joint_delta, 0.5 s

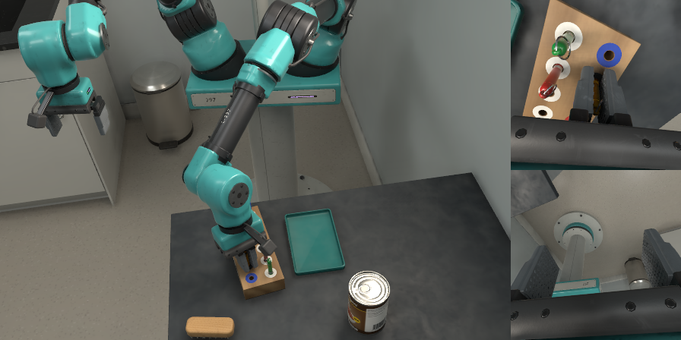R joints -6 30 82 -21 71 13, 663 -318 308, 0 0 -100, 0 -100 0, 94. L joints -20 70 59 -36 56 -106, 821 17 57, 18 13 -98, 56 -83 0, 10. Camera 1483 174 968, -71 -12 -69, -7 99 -10

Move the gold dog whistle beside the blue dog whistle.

L492481490512527487491
